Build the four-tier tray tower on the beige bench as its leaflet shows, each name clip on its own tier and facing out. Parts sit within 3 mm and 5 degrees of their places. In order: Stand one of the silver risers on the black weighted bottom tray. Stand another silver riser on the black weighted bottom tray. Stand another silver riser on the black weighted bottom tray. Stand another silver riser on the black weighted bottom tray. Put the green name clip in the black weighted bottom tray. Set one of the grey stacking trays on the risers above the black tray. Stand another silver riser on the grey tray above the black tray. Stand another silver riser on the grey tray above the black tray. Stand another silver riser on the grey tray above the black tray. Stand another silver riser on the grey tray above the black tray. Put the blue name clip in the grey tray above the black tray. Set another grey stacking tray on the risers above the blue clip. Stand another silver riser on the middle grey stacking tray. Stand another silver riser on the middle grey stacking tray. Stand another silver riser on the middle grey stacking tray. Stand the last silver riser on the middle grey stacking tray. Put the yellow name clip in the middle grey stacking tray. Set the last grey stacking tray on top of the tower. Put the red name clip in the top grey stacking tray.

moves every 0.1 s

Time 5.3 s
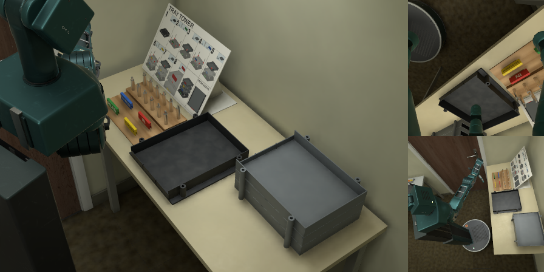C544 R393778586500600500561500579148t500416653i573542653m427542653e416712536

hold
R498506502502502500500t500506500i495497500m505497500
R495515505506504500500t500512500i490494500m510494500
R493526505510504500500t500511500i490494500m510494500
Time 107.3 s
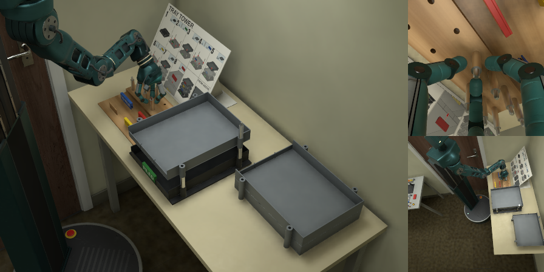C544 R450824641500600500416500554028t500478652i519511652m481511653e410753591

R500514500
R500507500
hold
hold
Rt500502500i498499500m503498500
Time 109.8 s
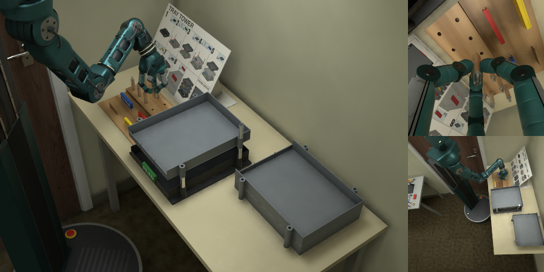C544 R455800627498600506413496549009t500487652i513507652m490506652e409759579

R514472458503497501500
R514473457502498500500
R514476456501498499500
R514479455501498499500
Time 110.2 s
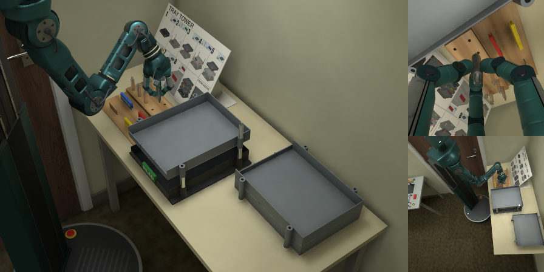C544 R461788608498599510411494545009t500487652i513507652m490506652e409763568

R515483454
R515486453
R515491452498500500500
R515495451
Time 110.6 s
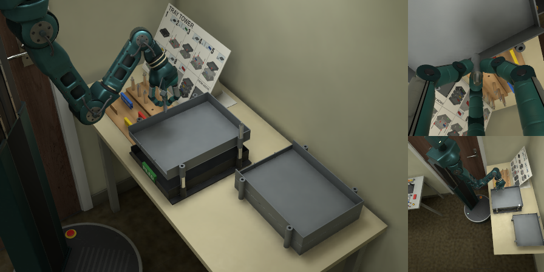C544 R468783587498600510411494544009t500487652i513507652m490506652e410765560

R515498451497501499500
R515500451497501499500
R515501451497501500500
R514502451496502500500
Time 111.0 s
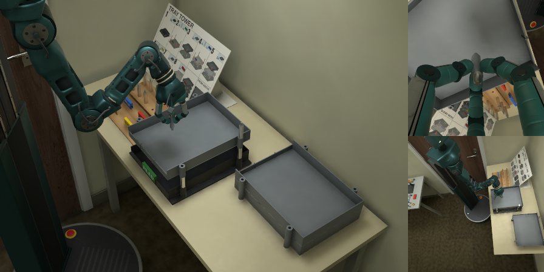C544 R474783565499600506411496546009t500487652i513507652m490506652e411766553

R513504451
R513505451497501499500
R513506453497502499500
R512506458497502499500
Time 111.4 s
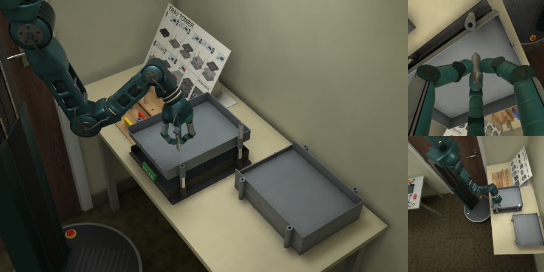C544 R480786544499600502413498548009t500487652i513507652m490506652e411766547

R509505467
R506504478498500499500
R503502489
hold
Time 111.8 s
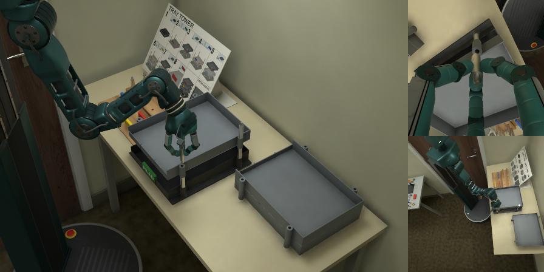C544 R482787535500600500413500549009t500487652i513507652m490506652e412766545

hold
hold
hold
R500501500500501501500
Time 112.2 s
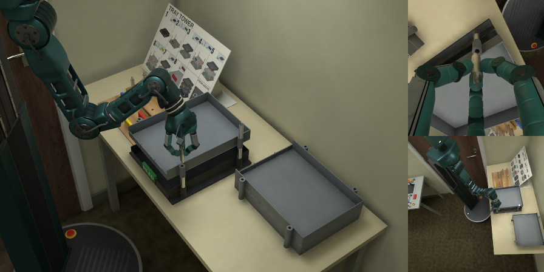C544 R482787535500600500413500549009t500487652i513507652m490506652e412766545

R500503501499503501500
R500505502499503502500
R499505502499503502500t500511494i483491489
R500505501499503501500
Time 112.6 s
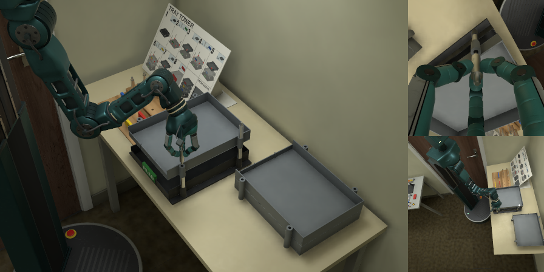C544 R482789536498600499415499553009t500487652i513507652m490506652e412766545

R500505500
R500504500
R500503500
R500502500
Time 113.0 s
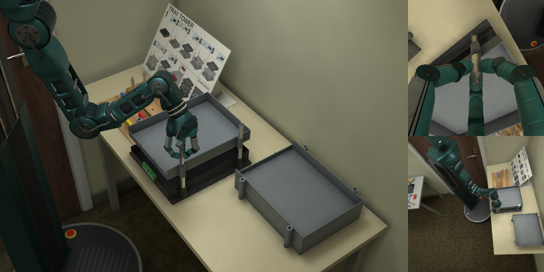C544 R482791536497600498416498553009t500487652i513507652m490506652e412766545

R500502500
R500503500
R500504500
R499504500
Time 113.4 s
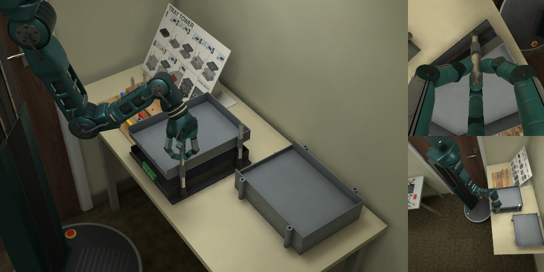C544 R482792536497600498416499553009t500487652i513507652m490506652e411766545

R499504500
R500504500
R500505500
R500504500
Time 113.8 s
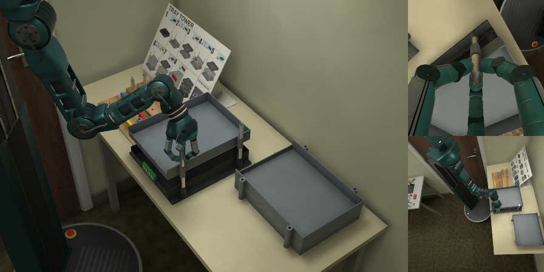C544 R482794536497600498415499553009t500487652i513507652m490506652e410766545

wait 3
Rt500506497i491495495m509495495
Rt500501500i499500500m501500500
Rt500499500i501500500m499500500
Rt500498500i501501500m499501500
